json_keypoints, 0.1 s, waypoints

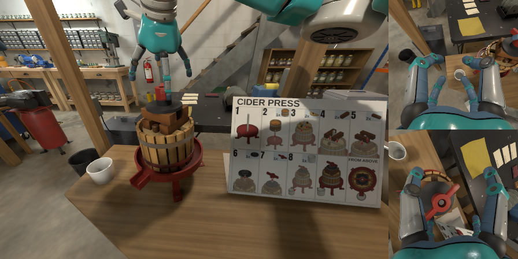R 534 -55 1053, 53 2 -85, 5 -100 1, 126, tips 0 -72 123, 73 0 123, 0 73 123, -73 0 123. L 520 250 1096, 70 -39 -60, 2 -83 56, 49, tips 0 31 123, 32 0 123, 0 -31 123, -32 0 123. Base. Head -17 30. Camera 163 -28 1098, 83 -25 -50, -29 -96 0
{"right": {"points": [469.9, -56.7, 1154.2, 530.5, 18.2, 1052.0, 537.3, -127.7, 1053.5], "thumb": [0.0, -72.2, 123.3], "index": [72.9, 0.0, 122.7], "middle": [0.0, 72.7, 122.9], "ring": [-72.9, 0.0, 122.8]}, "left": {"points": [436.5, 296.6, 1168.2, 520.9, 221.3, 1115.3, 519.5, 278.3, 1076.8], "thumb": [0.0, 31.0, 122.7], "index": [31.9, 0.0, 123.4], "middle": [0.0, -31.2, 123.2], "ring": [-31.8, 0.0, 123.0]}, "base": [0.0, 0.0, 0.000], "head": [-0.298, 0.524]}

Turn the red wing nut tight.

{"right": {"points": [469.8, -45.6, 1154.5, 539.6, 22.4, 1053.3, 526.8, -123.1, 1052.2], "thumb": [0.0, -72.6, 122.4], "index": [72.8, 0.0, 122.7], "middle": [0.0, 72.6, 123.0], "ring": [-75.4, 0.0, 122.5]}, "left": {"points": [436.0, 297.6, 1168.2, 520.0, 222.0, 1115.2, 519.1, 278.8, 1077.0], "index": [32.2, 0.0, 123.1], "middle": [0.0, -31.7, 123.4], "ring": [-32.0, 0.0, 123.0]}, "base": [-0.8, 0.0, -0.001], "head": [-0.296, 0.524]}
